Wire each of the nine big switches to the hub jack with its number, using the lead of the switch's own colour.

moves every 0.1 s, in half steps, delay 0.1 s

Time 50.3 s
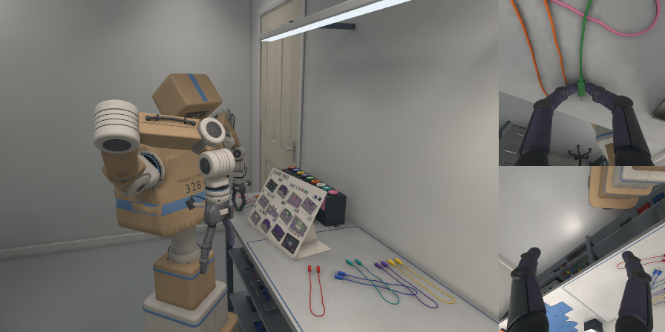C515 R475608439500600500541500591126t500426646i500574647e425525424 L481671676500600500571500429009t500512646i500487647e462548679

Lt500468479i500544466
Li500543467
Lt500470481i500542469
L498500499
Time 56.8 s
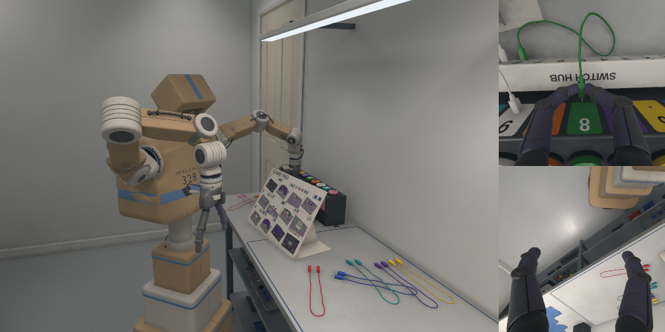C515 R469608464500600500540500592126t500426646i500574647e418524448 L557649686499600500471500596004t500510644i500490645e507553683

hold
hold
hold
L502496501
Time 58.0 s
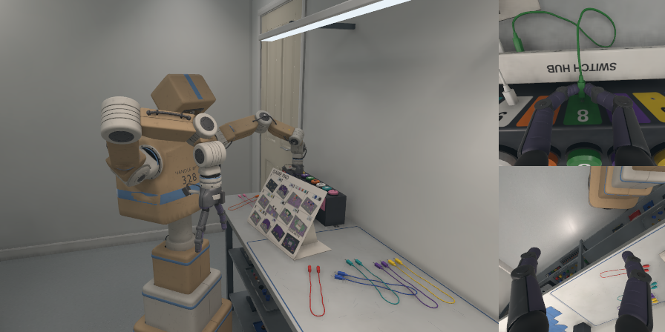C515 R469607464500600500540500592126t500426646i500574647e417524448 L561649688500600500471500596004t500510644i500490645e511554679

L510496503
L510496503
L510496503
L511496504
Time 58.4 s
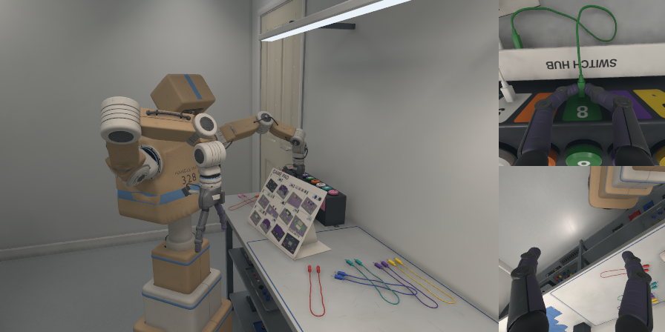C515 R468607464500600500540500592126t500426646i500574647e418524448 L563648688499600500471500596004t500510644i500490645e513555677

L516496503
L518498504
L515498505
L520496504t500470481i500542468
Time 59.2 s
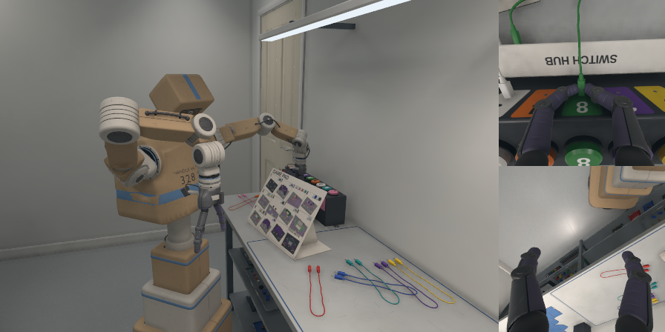C515 R468608464500600500540500592126t500426646i500574647e418524448 L564649689498600500471500596004t500510644i500489645e516557673

hold
L504498501
hold
hold
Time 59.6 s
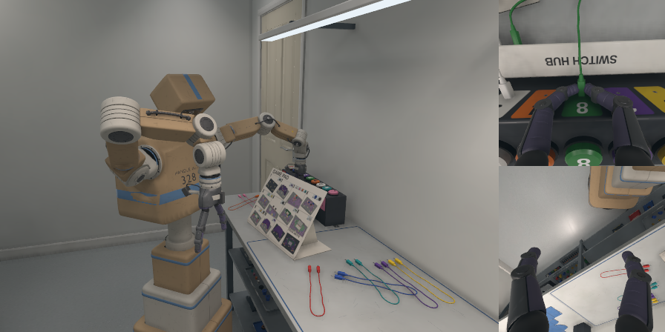C515 R468608464500600500540500592126t500426646i500574647e418524448 L564649689498600500471499596004t500510644i500489645e515556674

L504496499499502496500t500471482i500541470
L503496499t500485493i500523489
L498494499t500501500i500500501
L494482500501500498500t500502500i500498500
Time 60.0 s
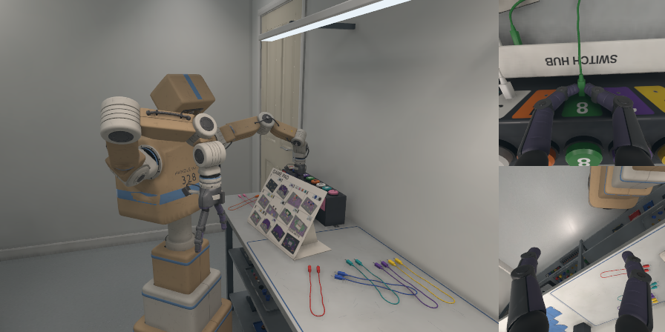C515 R469607464500600500540500592126t500426646i500574647e418524448 L564648689499600500472500596005t500511645i500489646e514555675

L484468503t500502500i500497500
L470454507
L458446512500498500500t500503500i500497500
L447454523502492501500t500503501
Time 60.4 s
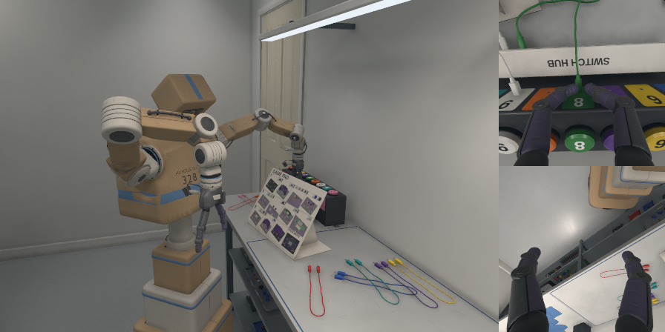C515 R469607464500600500540500592126t500426646i500574647e418524448 L561641690500600500472500596010t500513645i500486646e510551679

L437470534502486501500t500503501i500498501
L433490540502480501500t500502501i500498501
L432506541502472501500e446518546
L434516544502468501500t500501500e451514537
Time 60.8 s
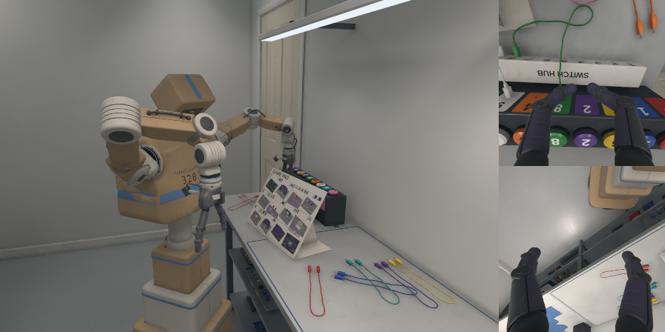C515 R469607464500600500540500592126t500426646i500574647e418524448 L548637698501600501460500592016t500516646i500484647e497551690

L436522545500466500500e451500529
L434528544500462500500e454486521
L425534552502464501500e456474513
L415540563500470500500
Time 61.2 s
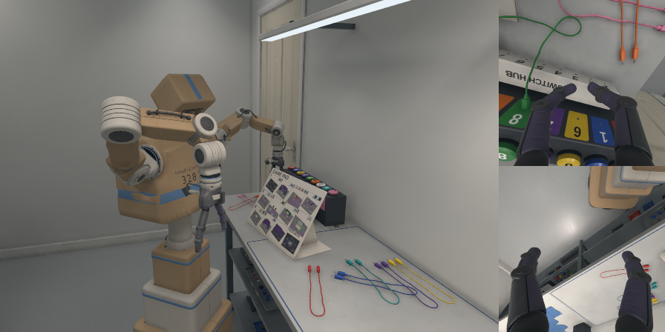C515 R469607464500600500540500592126t500426646i500574647e418524448 L534643707501600501437500578017t500517646i500484647e486551697

L411544564501476498500
L419542558
L436534543500498500500
L457524528
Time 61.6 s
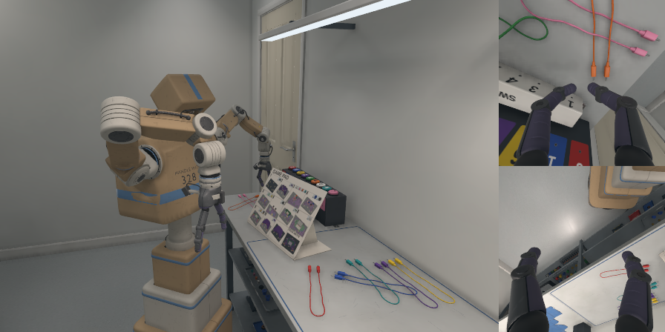C515 R468607464500600500540500592126t500426646i500574647e418524448 L517653721502600501427501568017t500517646i500484647e476548700

L477512514
L488504505
hold
hold
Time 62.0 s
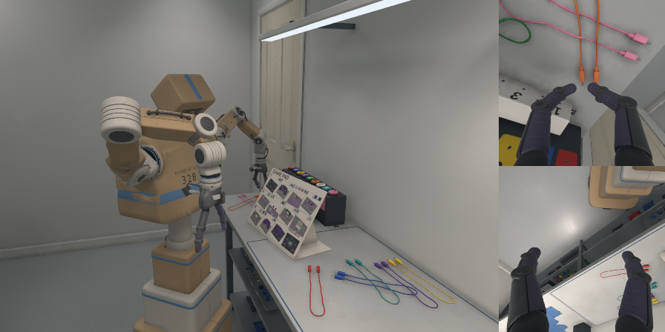C515 R469607464500600500540500592126t500426646i500574647e418524448 L513656723502600501427501569017t500517646i500484647e475548701

L498508499
L500520500499500502500
L500530500
L501538498499498502500
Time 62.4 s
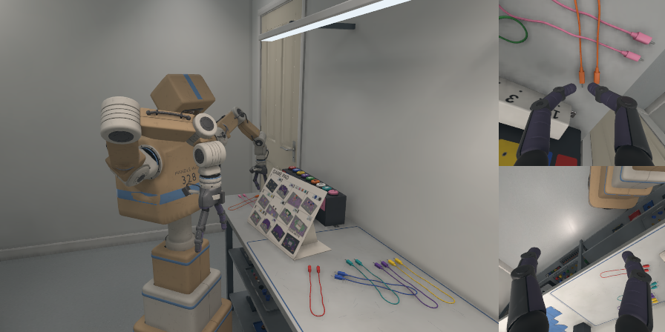C515 R469607464500600500540500592126t500426646i500574647e418524448 L513659723501600500427500569017t500517646i500484647e476550701

L500540500
L498538499
L496528499
L498518499
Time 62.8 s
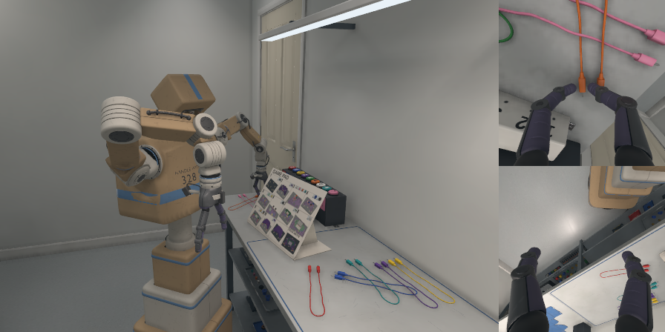C515 R469607464500600500540500592126t500426646i500574647e418524448 L513669724500600500427500568017t500517646i500484647e480557701

L498512499
L498504499
hold
L496500499i500499500
Lt500496500i500505500
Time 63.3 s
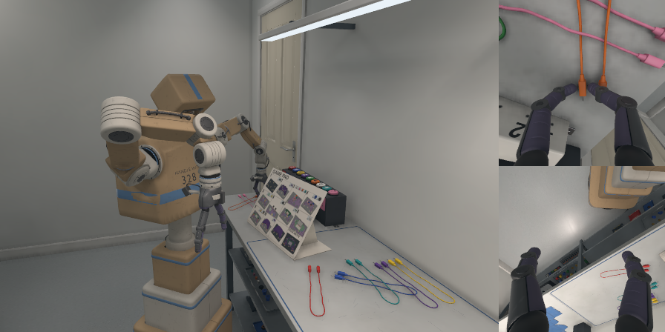C515 R469607464500600500540500592126t500426646i500574647e418524448 L514671724500600500427500568017t500517646i500484646e481559701

Li500504500
Lt500496500i500504500
Lt500496500i500504500
Lt500486494i500521490
Lt500473484i500539474
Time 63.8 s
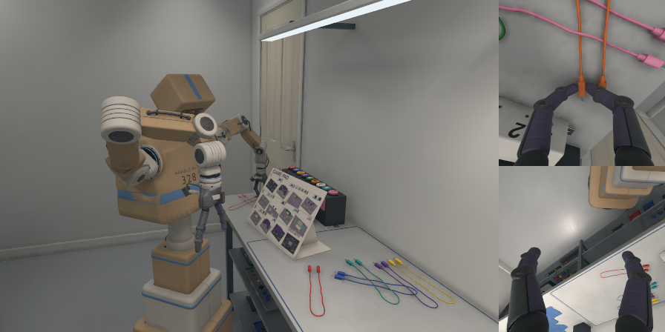C515 R469607464500600500540500592126t500426646i500574647e418524448 L513671724500600500426500568008t500513646i500488646e481559701

Lt500467477i500546462
Lt500470480i500543467
hold
hold
L499480497t500470481i500544466
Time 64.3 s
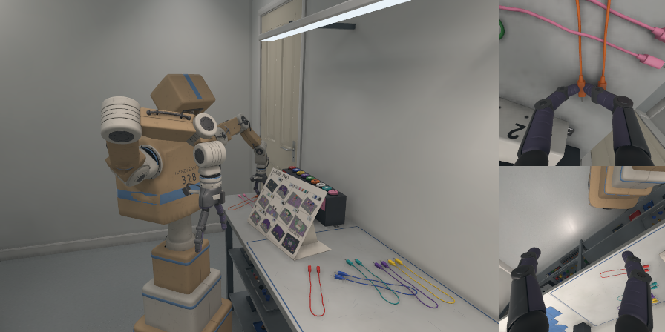C515 R469607464500600500540500592126t500426646i500574647e418524448 L513671724500600500427500568004t500510644i500490645e481560701

L502464494501502503500
L510456482503506503500
L520456464505514504500
L535470442506528506500
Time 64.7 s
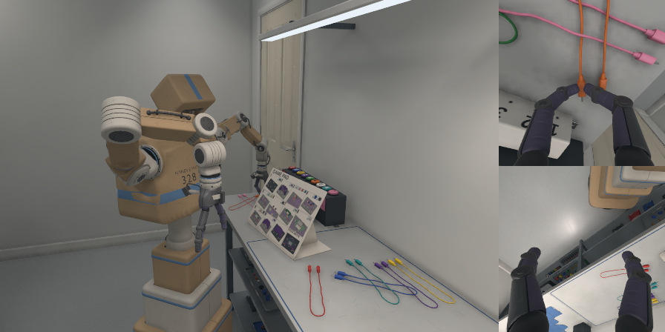C515 R469607464500600500540500592126t500426646i500574647e418524448 L515666722499600502428498569004t500510644i500490645e480556701

L548486423505544506500
L553494412499552502500
L554498410494554498500
L550510421492540498500
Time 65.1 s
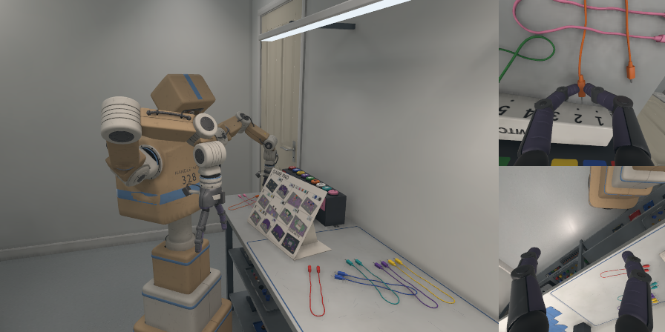C515 R469608464500600500540500592126t500426646i500574647e418524448 L525662706497600505452494588004t500510644i500490645e484558700

L544522434492524498500
L531524462495510496500
L519520481
L507510492498500499500
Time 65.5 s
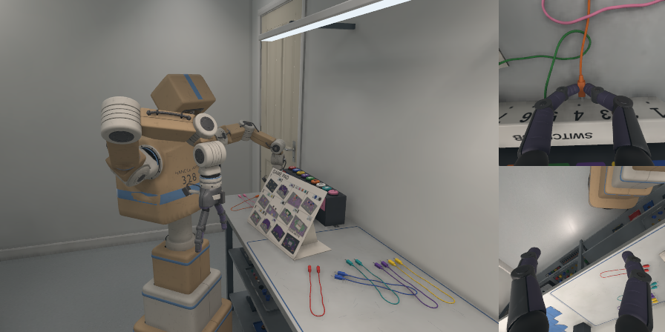C515 R469607464500600500540500592126t500426646i500574647e418524448 L535666693499600501472499596004t500510644i500490645e489568698

Li500543467
hold
hold
L500496500
L503494503
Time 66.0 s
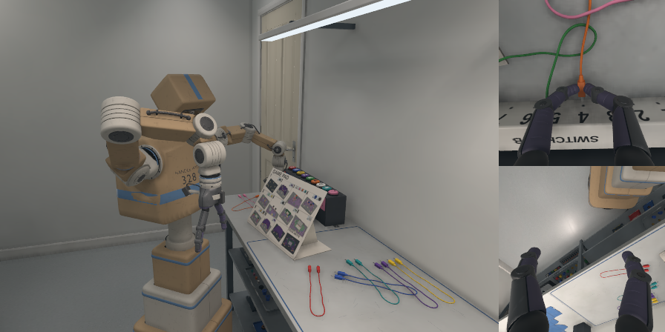C515 R469607464500600500540500592126t500426646i500574647e418524448 L536668692499600500472500596004t500510644i500490645e490571697

L507494504
L508496502
L508496502
L508496502
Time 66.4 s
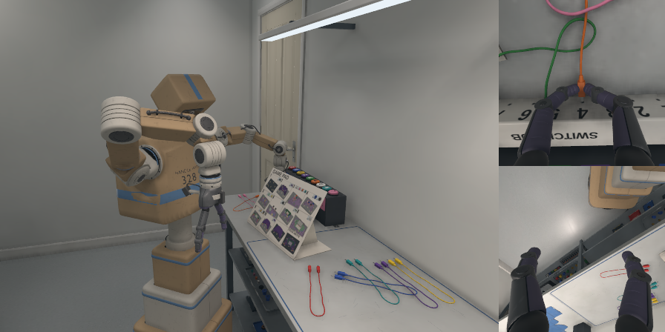C515 R469607464500600500540500592126t500426646i500574647e418524448 L538667692499600500472500596004t500510644i500490645e491572697

L506496502
L508496502
L511496504
L513496504
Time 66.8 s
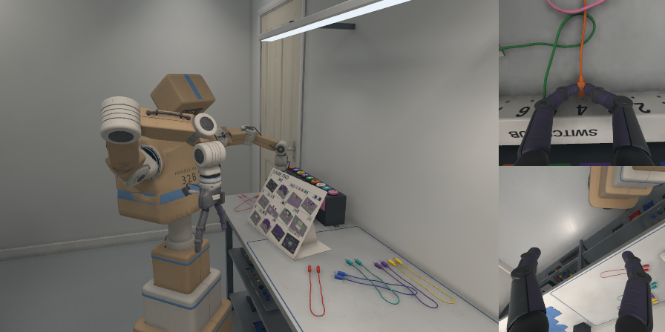C515 R468607464500600500540500592126t500426646i500574647e418524448 L539667693499600500472500596004t500510644i500490645e492575696

L513496504
L516496503
L520496504
L523496507501500496500
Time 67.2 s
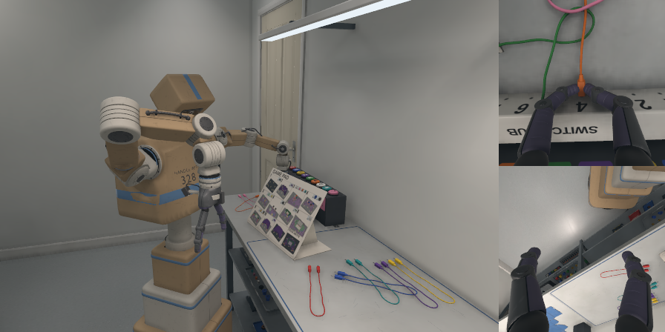C515 R468607464500600500540500592126t500426646i500574647e418524448 L541667693498600500472500596004t500510644i500490645e494577695

L521498507
L521496507
hold
hold
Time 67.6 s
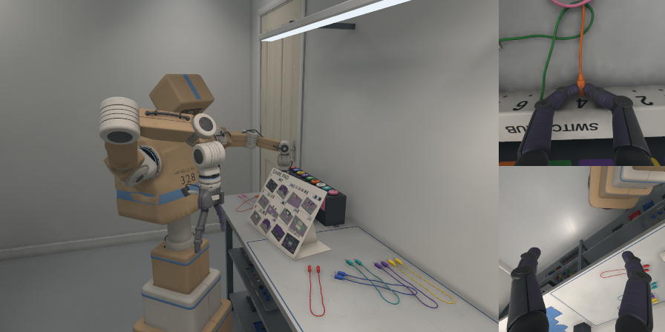C515 R468608464500600500540500592126t500426646i500574647e418524448 L542667694498600500472499596004t500510644i500489645e496579693

L517498505t500471481
L513496504t500477487i500536477
L501484503t500493496i500515492
L489470501t500505501i500497500
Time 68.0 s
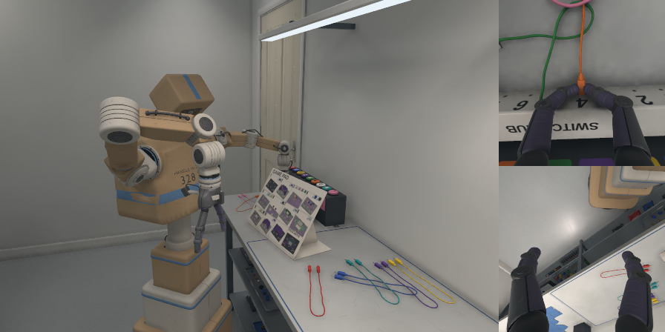C515 R468608464500600500540500592126t500426646i500574647e418524448 L542667694498600500472499596004t500510644i500490645e495579693

L480458502t500510503i500491502
L476448503500498500500
L473436506500492500500
L470428507500486500500t500501500
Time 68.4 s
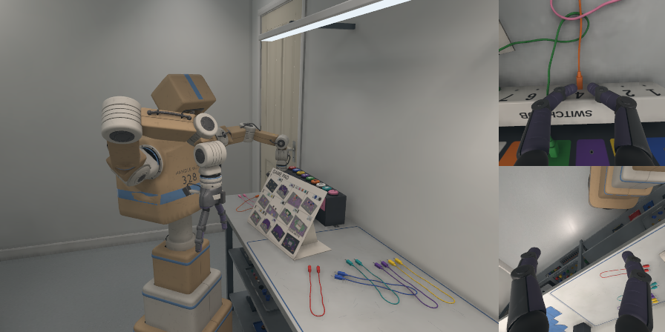C515 R469607464500600500540500592126t500426646i500574647e418524448 L539658694500600500471500596016t500517646i500484646e491570697

L462420513500478500500i500499500
L454420519500470500500e456414507
L445440533503468499500e453418502
L443472547500468500500
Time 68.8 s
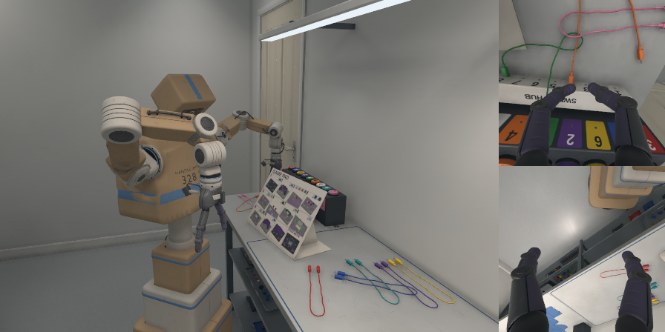C515 R469607464500600500540500592126t500426646i500574647e418524448 L531642698500600502454499589018t500517646i500483646e482554700

L439500567498464499500
L439520581499462497500
L439534586501466498500
L440540584501472498500
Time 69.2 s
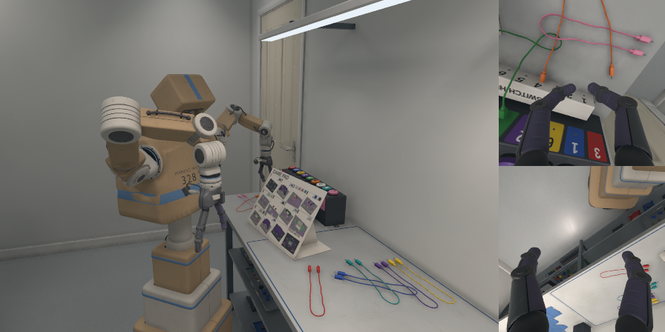C515 R469607464500600500540500592126t500426646i500574647e418524448 L518644714501600501431500573018t500517646i500483646e472546701

L449544568501484498500
L458544552
L471534531
L483522515
